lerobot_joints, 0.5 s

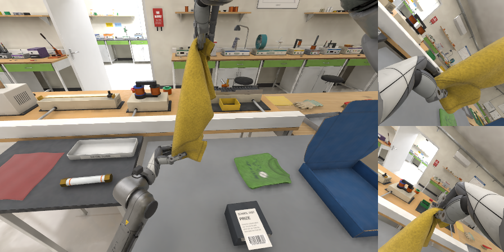R joints 108 52 -48 101 -118 100 -116, 597 -60 593, 42 0 -91, 91 0 42, 0, tips 17 42 134, 26 54 136, 5 53 136, -11 52 132. L joints 4 7 -26 126 18 -36 84, 571 2 213, 26 -97 0, -97 -26 0, 10, tips 16 -33 134, 25 -59 136, 6 -60 135, -11 -59 131. Torso joints 727. Base. Head -3 35. Camera 143 -5 642, 81 -4 -58, -5 -100 0
{"right_j1.pos": 108.1, "right_j2.pos": 52.4, "right_j3.pos": -48.3, "right_j4.pos": 101.4, "right_j5.pos": -118.4, "right_j6.pos": 100.1, "right_j7.pos": -115.6, "right_grip.pos": 0, "right_thumb_x.pos": 17.1, "right_thumb_y.pos": 42.1, "right_thumb_z.pos": 134.2, "right_index_x.pos": 26.2, "right_index_y.pos": 54.2, "right_index_z.pos": 135.8, "right_middle_x.pos": 5.0, "right_middle_y.pos": 52.8, "right_middle_z.pos": 135.9, "right_ring_x.pos": -11.2, "right_ring_y.pos": 51.5, "right_ring_z.pos": 131.6, "left_j1.pos": 4.4, "left_j2.pos": 7.3, "left_j3.pos": -26.4, "left_j4.pos": 125.6, "left_j5.pos": 18.0, "left_j6.pos": -35.6, "left_j7.pos": 83.9, "left_grip.pos": 10, "left_thumb_x.pos": 15.6, "left_thumb_y.pos": -32.8, "left_thumb_z.pos": 134.2, "left_index_x.pos": 25.3, "left_index_y.pos": -58.6, "left_index_z.pos": 135.7, "left_middle_x.pos": 6.1, "left_middle_y.pos": -60.2, "left_middle_z.pos": 135.3, "left_ring_x.pos": -10.9, "left_ring_y.pos": -59.2, "left_ring_z.pos": 131.4, "t1.pos": 727.4, "forward.pos": 0.0, "left.pos": 0.0, "turn_left.pos": 0.0, "pan.pos": -2.9, "tilt.pos": 35.4}

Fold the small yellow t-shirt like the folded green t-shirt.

{"right_j1.pos": 108.1, "right_j2.pos": 52.4, "right_j3.pos": -48.3, "right_j4.pos": 101.4, "right_j5.pos": -118.4, "right_j6.pos": 100.1, "right_j7.pos": -115.6, "right_grip.pos": 0, "right_thumb_x.pos": 22.7, "right_thumb_y.pos": 82.9, "right_thumb_z.pos": 111.5, "right_index_x.pos": 18.3, "right_index_y.pos": 29.6, "right_index_z.pos": 123.1, "right_middle_x.pos": 5.5, "right_middle_y.pos": 38.5, "right_middle_z.pos": 127.6, "right_ring_x.pos": -11.2, "right_ring_y.pos": 52.0, "right_ring_z.pos": 131.6, "left_j1.pos": 4.4, "left_j2.pos": 7.3, "left_j3.pos": -26.4, "left_j4.pos": 125.6, "left_j5.pos": 18.0, "left_j6.pos": -35.6, "left_j7.pos": 84.0, "left_grip.pos": 0, "left_thumb_x.pos": 17.0, "left_thumb_y.pos": -43.4, "left_thumb_z.pos": 134.9, "left_index_x.pos": 24.4, "left_index_y.pos": -51.3, "left_index_z.pos": 134.9, "left_middle_x.pos": 6.1, "left_middle_y.pos": -50.6, "left_middle_z.pos": 135.9, "left_ring_x.pos": -10.9, "left_ring_y.pos": -51.1, "left_ring_z.pos": 131.5, "t1.pos": 727.4, "forward.pos": 0.0, "left.pos": 0.1, "turn_left.pos": 0.0, "pan.pos": -2.9, "tilt.pos": 35.5}
